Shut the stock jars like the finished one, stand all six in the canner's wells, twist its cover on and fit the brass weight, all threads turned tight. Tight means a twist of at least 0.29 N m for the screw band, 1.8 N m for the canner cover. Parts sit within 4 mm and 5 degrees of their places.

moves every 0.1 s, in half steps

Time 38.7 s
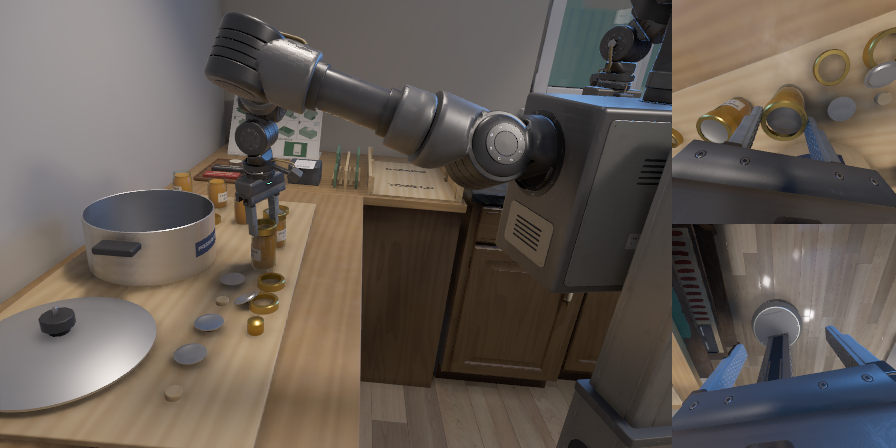C521 R651541505499600500599501516110e715464502 L466596488505600507445508417058e468503426

L499504498483500510500
L499504498489500509500
L499504498
hold
hold
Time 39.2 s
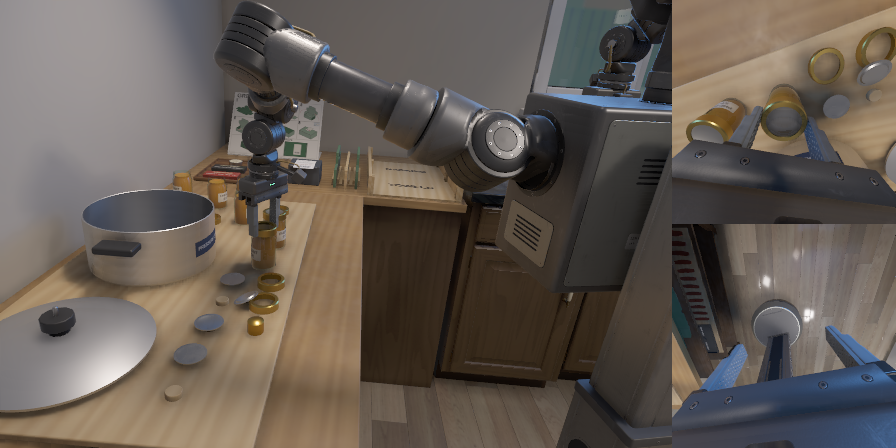C521 R651541505499600499599501516110e715464502 L465598488500600500445500417058e470499433

hold
hold
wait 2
L499504498500526500500
L499508498500556500500
L498510497500582500500
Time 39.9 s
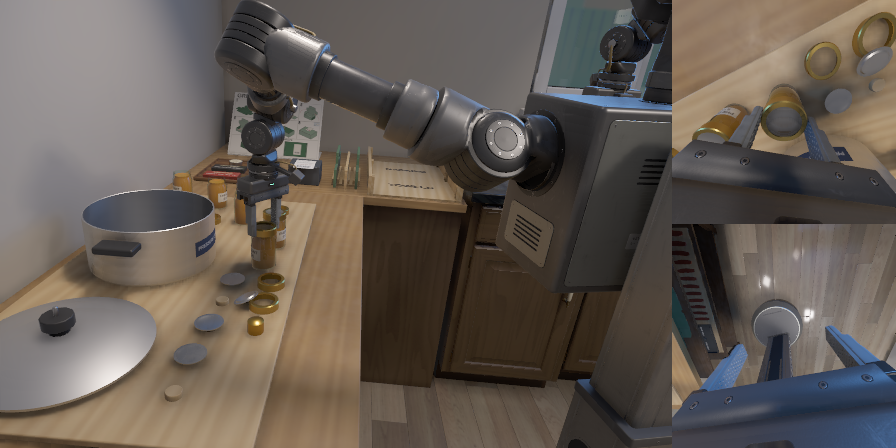C521 R651541505499600500599501516110e715464502 L465598488501600500431501428058e470498434

L498512497500600500500
L498510497500610500500
L499508498500612500500
L499508498500612500500
L499508498500612500500
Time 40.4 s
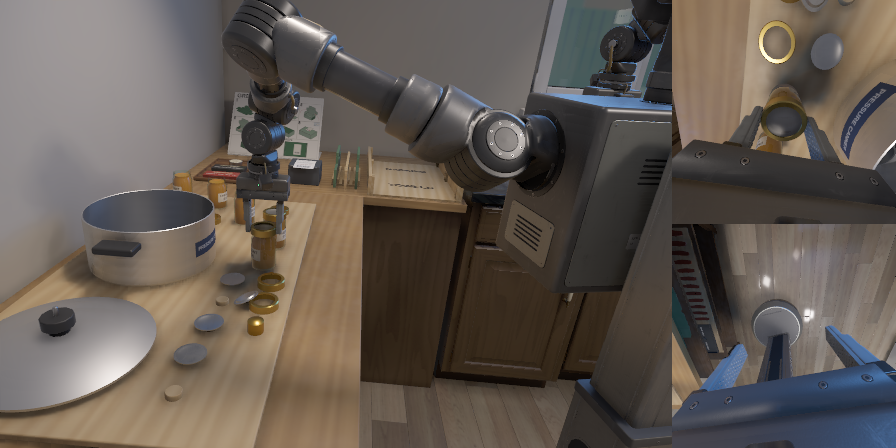C521 R651542505499600499599501516110e715464502 L465598488500600500401500513058e473494437

L498508497500612500500
L498508497500612500500
L498508497500612500500
L498508497500614500500
L498508497500614500500e517478520
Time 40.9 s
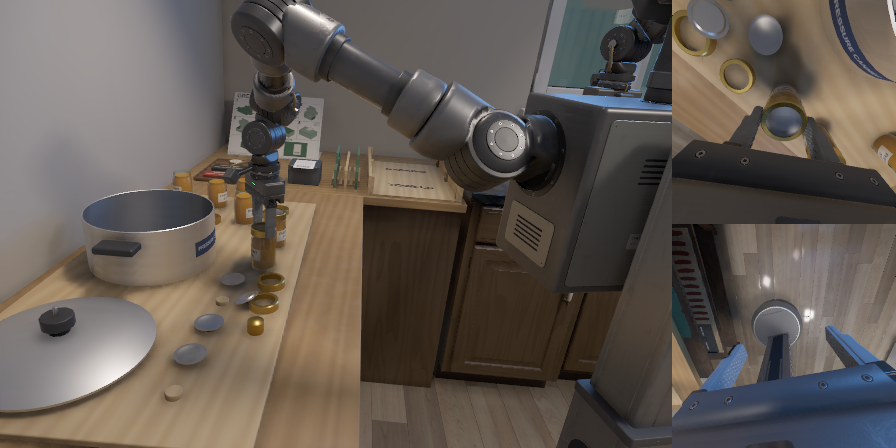C521 R651541505499600500599501516110e715464502 L465598488500600500456500590058e475489440

L499508498500612500500
L499508498500610500500
L499508498500612500500
L498508497500614500500
L498508497500612500500
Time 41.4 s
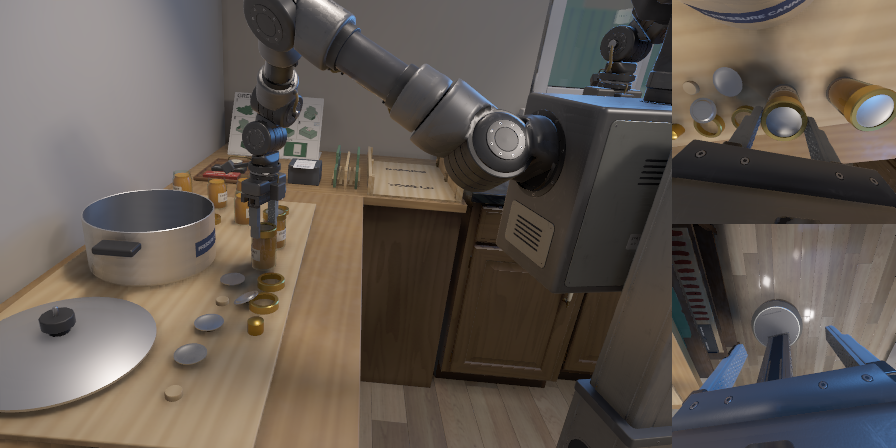C521 R651541505499600500599501516110e715464502 L465598488499600500551500586058e480484445

L498508497499610498500
L498508497499614498500
L499508498500614500500e519486528
L499508498500612500500e511494519
L499508498500612500500e504500511
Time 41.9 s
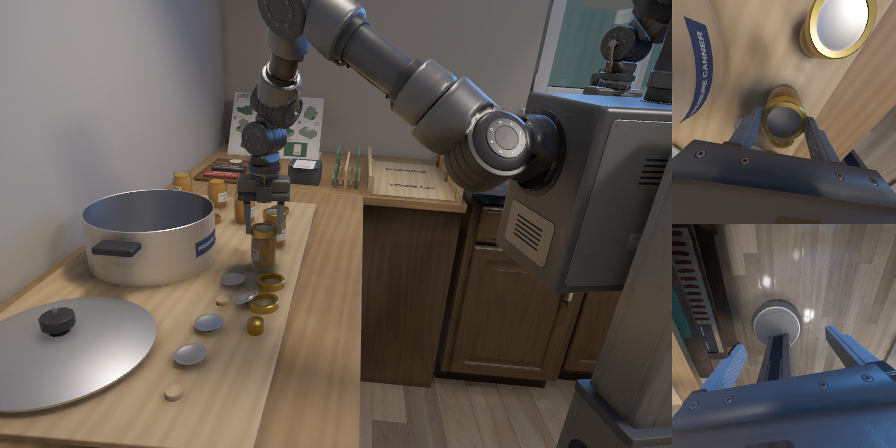C521 R651541505499600500599501516110e715464502 L465598488500600500600500504058e484480450

L499508498500610500500e498506501
L499508498500612500500e499504503
L497508499500612500500e496506500
L497508499500612500500e498506504
L497508499500612500500e504500511
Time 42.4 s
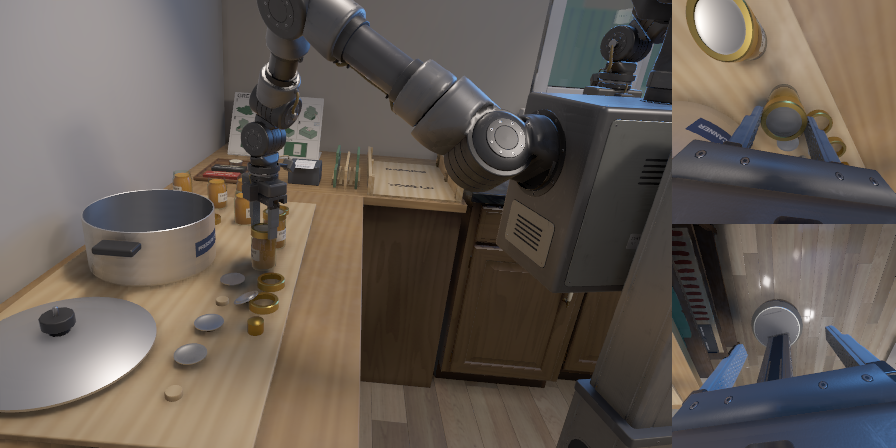C521 R651541505499600500599501516110e715464502 L465599488500600500559500420058e484480450

L499508498500612500500e512496521
L500508500500610500500
L500506500500594500500
L500502500500574500510
L500502500501542502507
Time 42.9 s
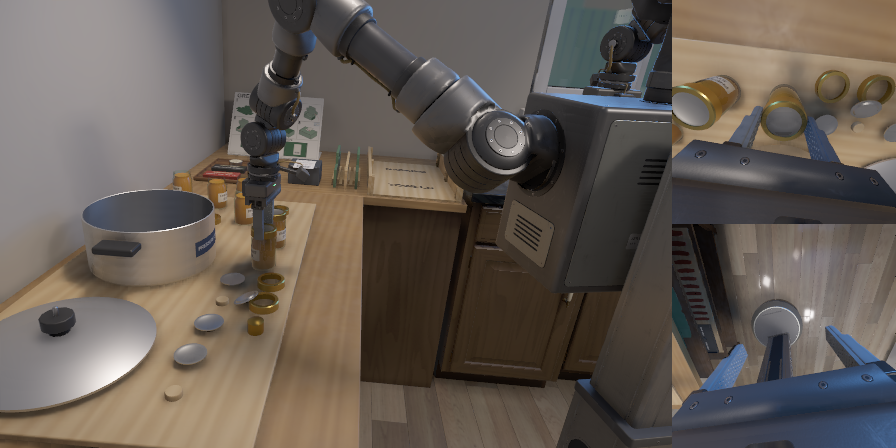C521 R651541505499600499599501516110e715464502 L465599488501600500477500403058e487478455

L500502500500518500500
L499500498500504500500
L500496500500494500500
L502480499500466500500
L502464499500436500500e489488458
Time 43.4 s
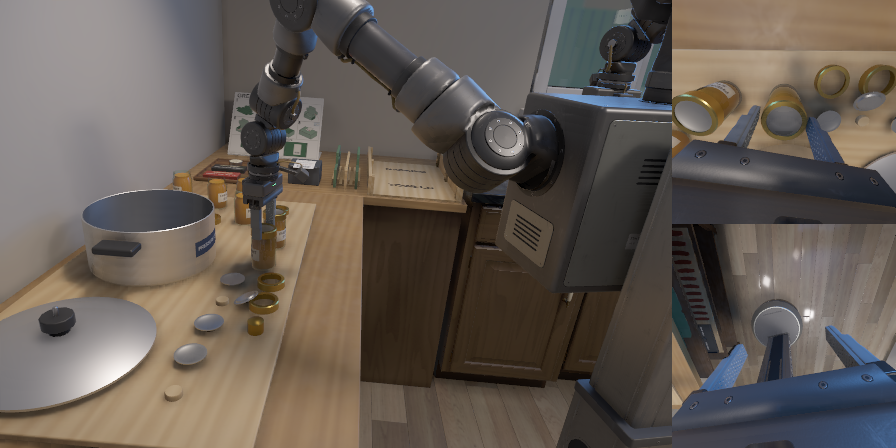C521 R651541505499600499599501516110e715464502 L465599488500600500474500404065e488477454

L502470499500410500500e479498452
L500488500500394500479
L497500499500386500500
L498502501500386500500
L501500502500384500500
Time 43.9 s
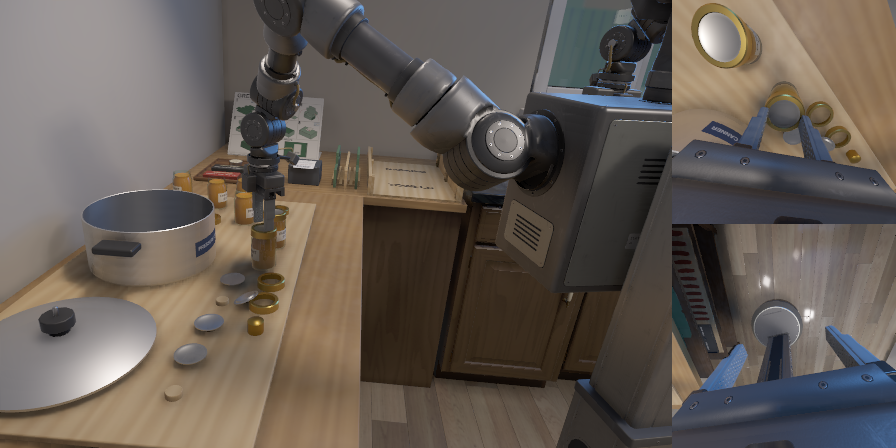C521 R651541505499600499599501516110e715464502 L465594488500600500564500424044e483479445

L502500499500384500500
L502500499500384500500
L500500500500386500500
L500500500500384500500
L500500500500384500500
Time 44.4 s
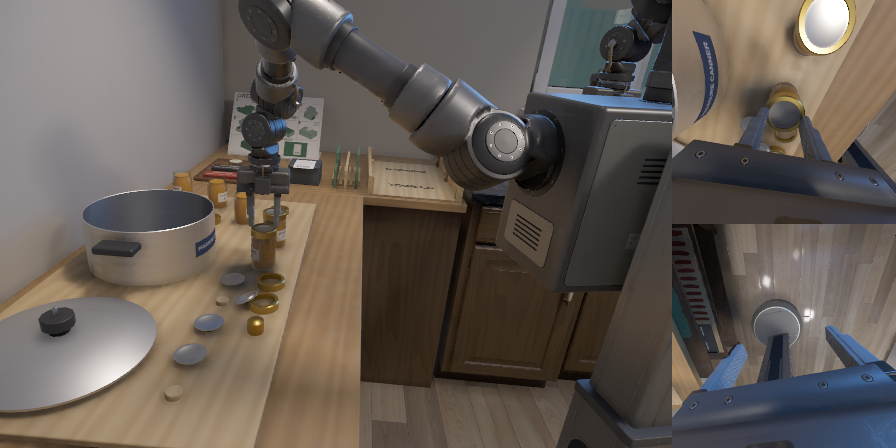C521 R651541505499600499599501516110e715464502 L465594488500600500599500517044e478484440

L500500500500386500500
L500500500500388500500
L500502500500402500500
L502506499499424498500
L500508500499468498500
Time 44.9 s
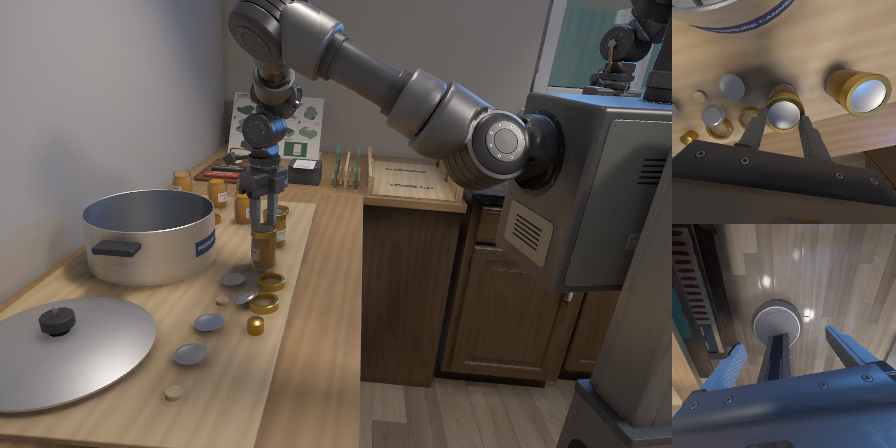C521 R651541505499600499599501516110e715464502 L465594488500600500549500587044e475489437

L500512500500512500500
L499514498500562500500
L498518497499598498500
L497524495499616498500
L497530495499620498500
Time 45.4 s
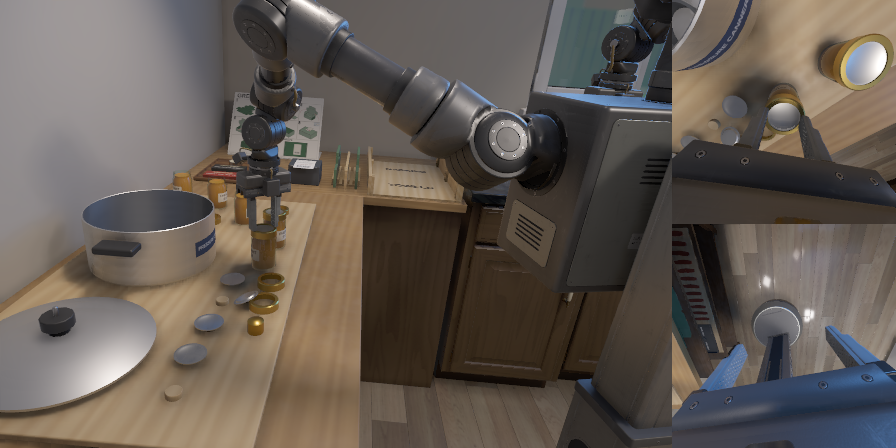C521 R652541505499600500599501516110e715463502 L465595488500600500587500549044e476487440

L494536494498620497500
L494542494498622497500
L494542494498620497500
L494542494498616497500
L494542494498600497500
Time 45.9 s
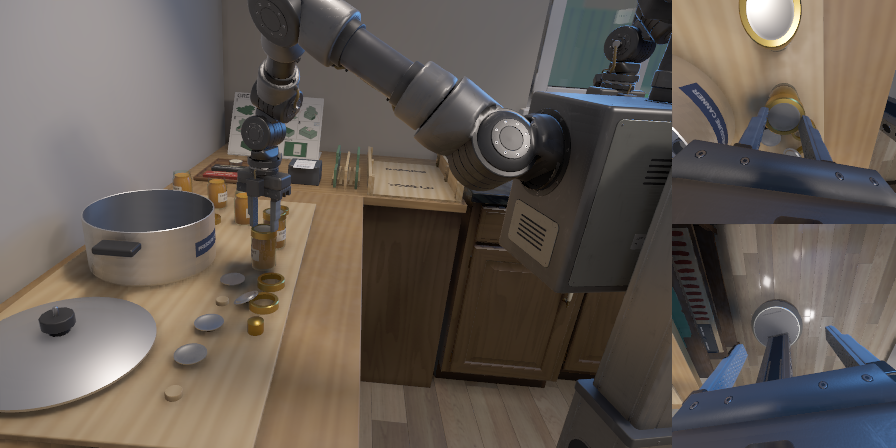C521 R653542504499600500599501516110e715464502 L465596488500600500591500458044e480483445

L494542494498580497500
L494540494499568498500
L494540494499566498500
L494540494498566497500
L493540495498564497500
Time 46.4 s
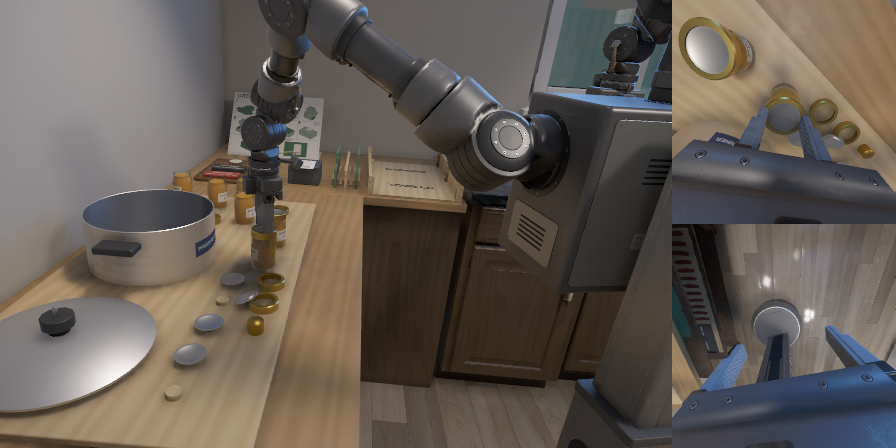C521 R653542504499600500599501516110e715464502 L465596488501600500539500408044e483480448

R489500504 L490508503499500498500
hold
L493508504
hold
hold
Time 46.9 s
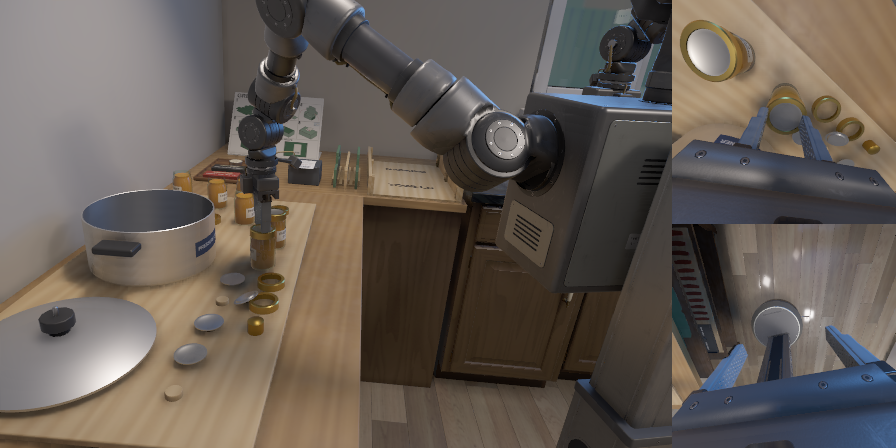C521 R651541505499600500599501516110e715464502 L465596489501600500540499408044e483480448

hold
hold
L498504501501500502500
L498500501
L498490501501502502500
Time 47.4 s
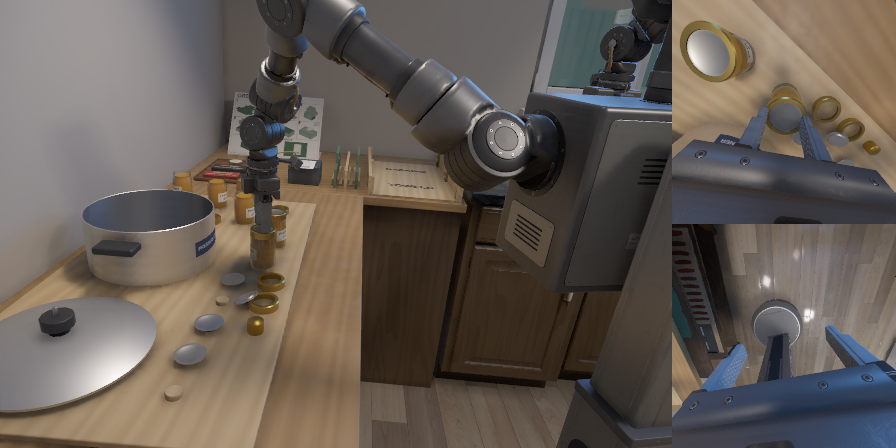C521 R651541505499600500599501516110e715464502 L465596489500600500540500408044e483479448

L499478498501498502526
L500470484503474505500
L500472468506446510500
L498484453509424516500
L497496446513410518500
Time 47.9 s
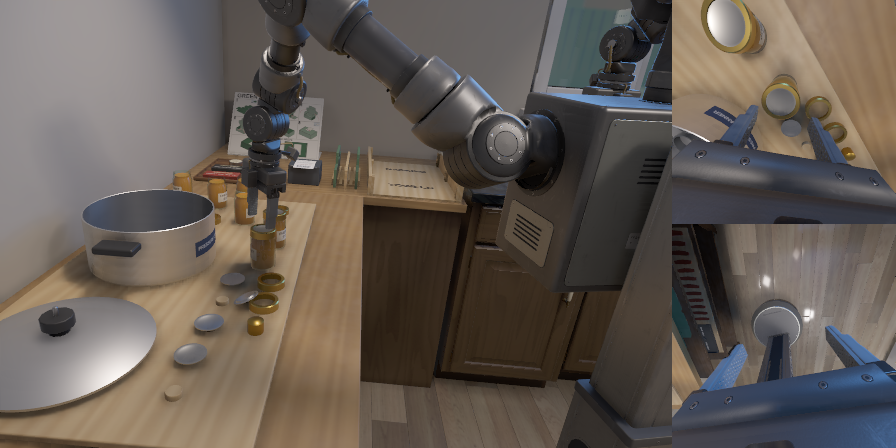C521 R651541505499600499599501516110e715464502 L464590483493600503567507426070e484475439

L497506444517406518500
L496510445521406516500e491500449
L497512444525406515500e493502456
L497510444528408516500e491504461
L497512444532408516500e491508464
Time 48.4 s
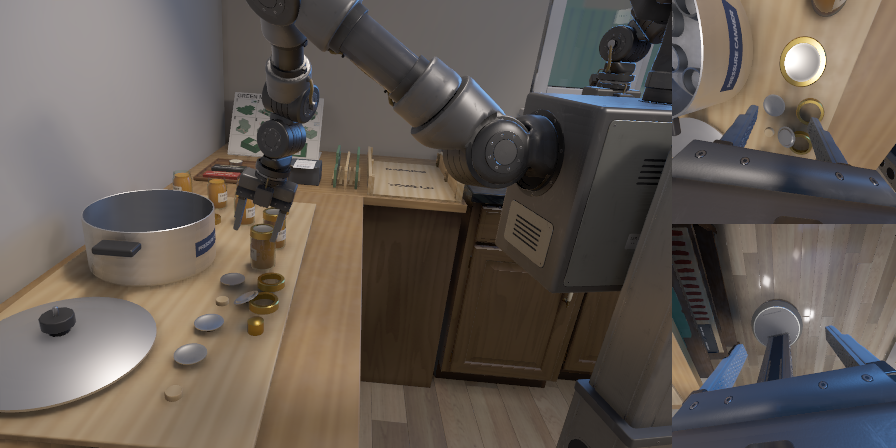C521 R651541505499600499599501516110e715464502 L463592469473596509596527503070e481475425

L496514445537410516500e489514474
L494518446542414517500e488516479
L494520446548416519500e483524491
L495524447553420520500e478536501
L494526450555426519500e473548518
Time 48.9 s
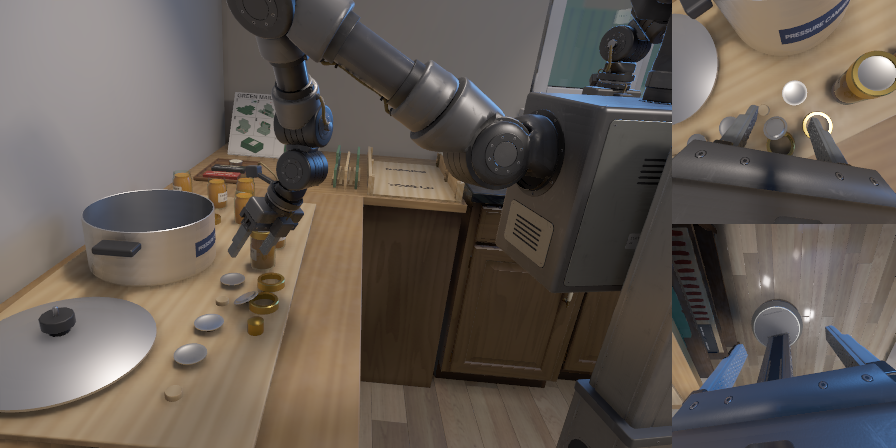C521 R651541505499600499599501516110e715464502 L462596456452586515565524572070e477481421

L495530464545446518500e470558531
L496530477530468515500
L494530485522480515500
L495528487520482514500
L496526493512490514500
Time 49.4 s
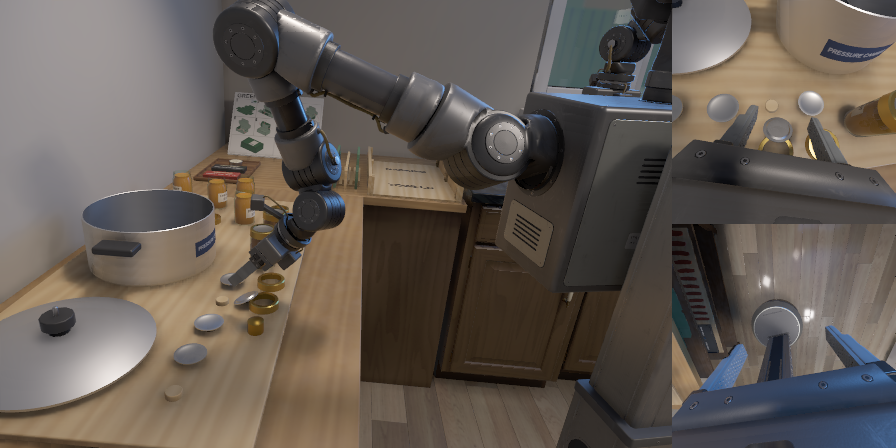C521 R651541505499600500599501516110e715464502 L461604448433571520530502595070e471495433

L500526500505498509500
L502518503
L502506499
L500500496500500500500
hold
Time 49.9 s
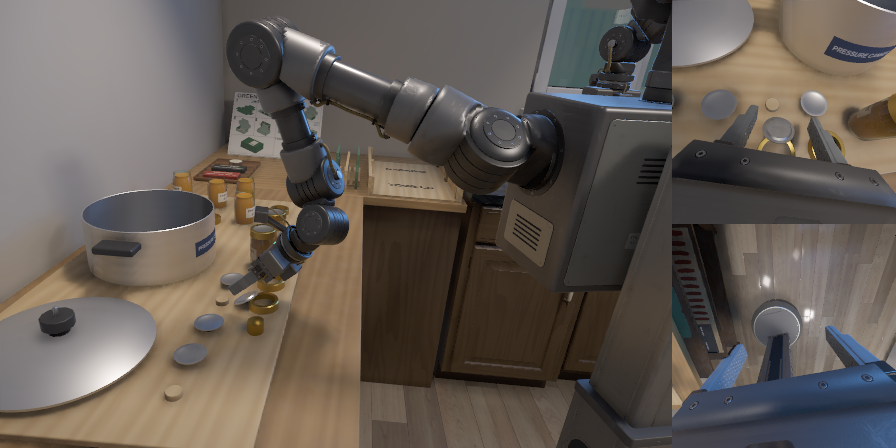C521 R651542505499600499599501516110e715464502 L461608448430568521529501596070e472500445

L502502499
L502512499
L501522497e492530502
L500532496e485540490
L500534496
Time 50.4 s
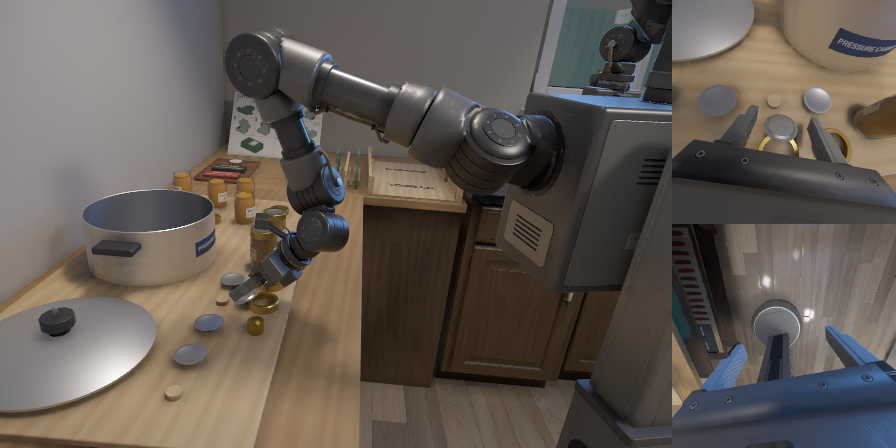C521 R651542505499600499599501516110e715464502 L461612447430568521529501596070e471505445

L501528497
L502518499500500500470e490522478
L503508501e491512477
L503502501
Le500500500
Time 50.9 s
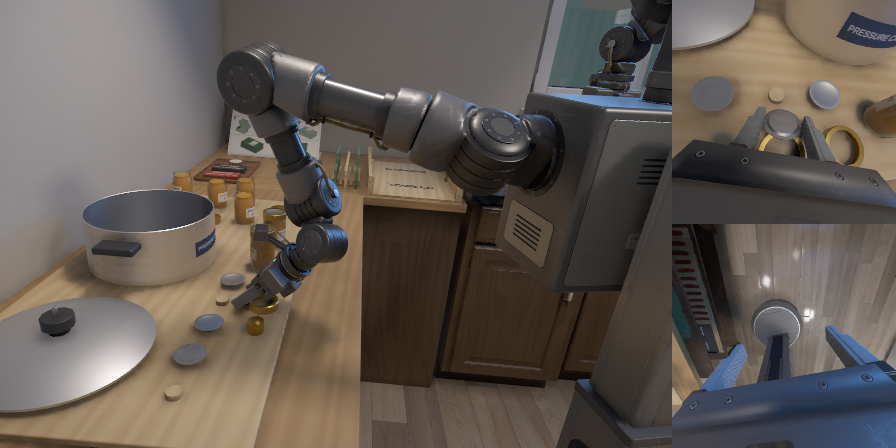C521 R651542505499600499599501516110e715464502 L461616447430568521529501596051e469510443

L501496502e498498489
L501486502
L499472498e502474480
L492462498504496500500e493470432
R502500499 L488460495508492498500e486478388
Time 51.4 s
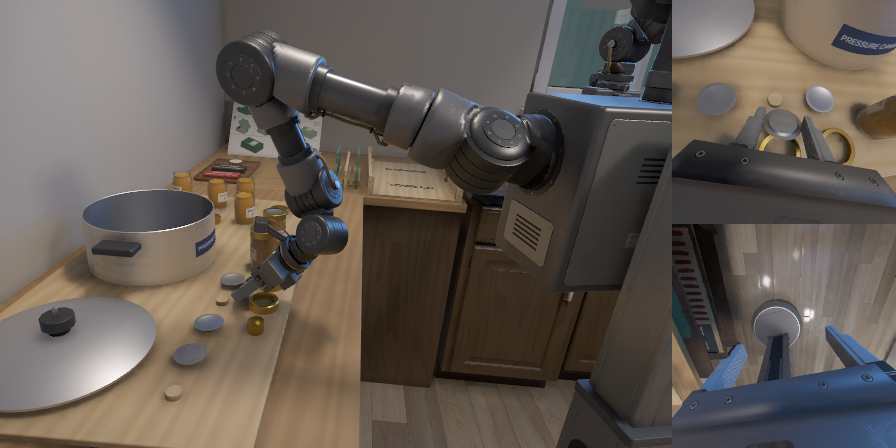C521 R651542505499600499599501516110e714464502 L461612447430568521529501596050e469505437

L485460495508492498500e491482385
L484462496511492498500e498482397
L485470497520482495500e505478409
L486480499529472490500e511474427
L483486498534466487500e515468445
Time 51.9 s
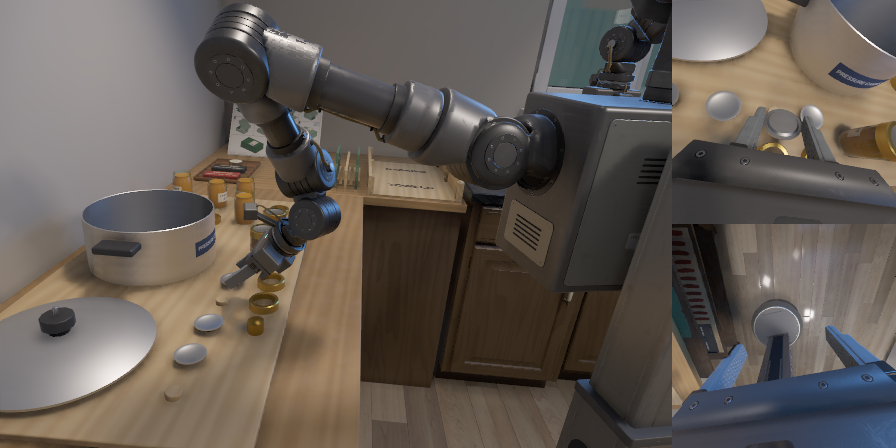C521 R651542505499600499599501516110e715464502 L457603446430569521514484598050e469500412

L483486498539464487500e516468456
L480486498550452483500e516470456
L476486495565438476500e518470459
L472488495573430474500e517472469
L472492495572428472500e515478478
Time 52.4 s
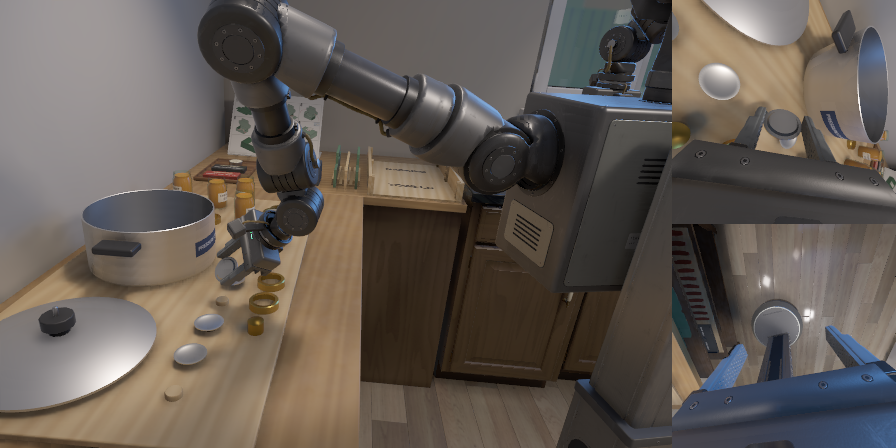C521 R651542505499600499599501516110e715464502 L451600445432570523465442574050e473492402

L472494495572428472500e511484482
L471496494570428473500e509486483
L471498494569428472500e508490486
L470502492571428471500e506494487
L468502493571426471500e505498485
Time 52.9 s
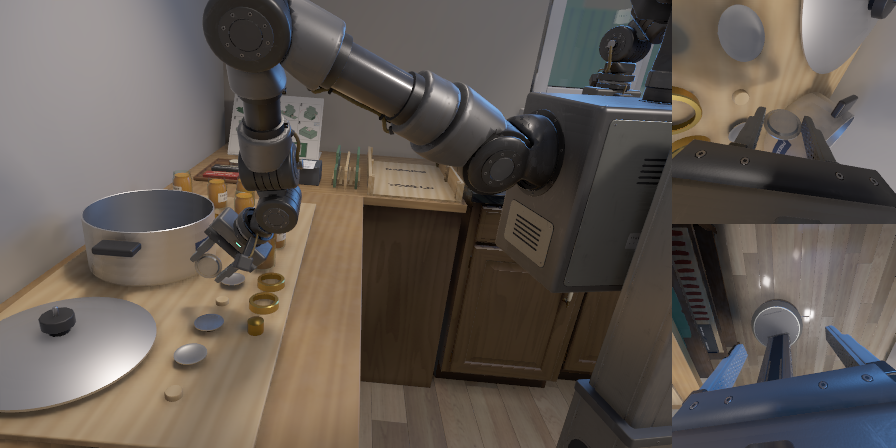C521 R651542505499600499599501516110e715464502 L443600443435572525425434493050e475489398

L466504494569426472500e503502485
L468508493566426471500
L468510493566426471500
L468518493565430472500
L471526494561434474500
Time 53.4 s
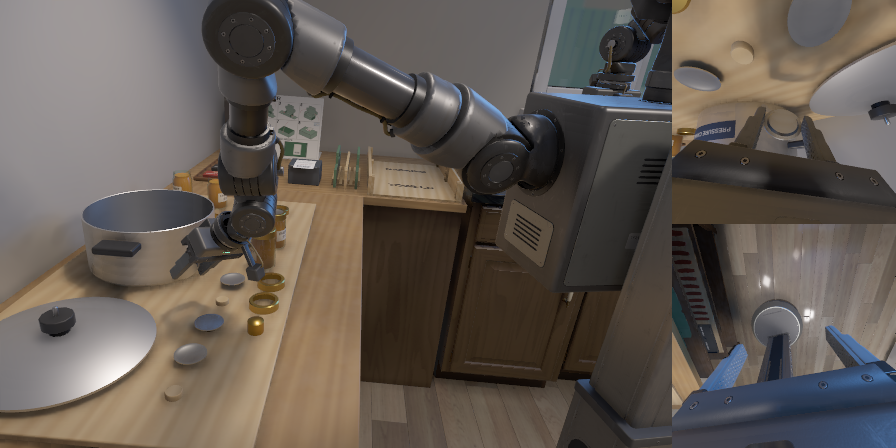C521 R651542505499600499599501516110e715464502 L435602442437573526445481419050e475492394

L481532495538458482500
L492530498517482493500
L500520500
hold
hold
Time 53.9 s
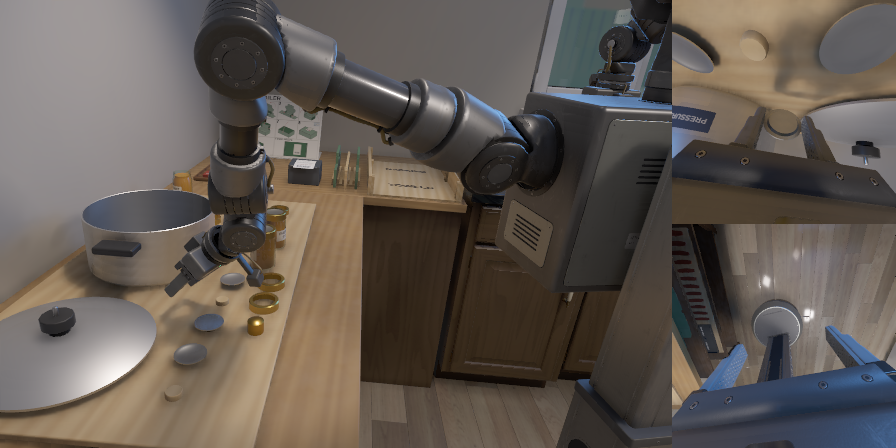C521 R651542505499600499599501516110e715464502 L432608441438573527461501408050e473497394

hold
L500510500
L500520500
L498528501
L498530501498498501500
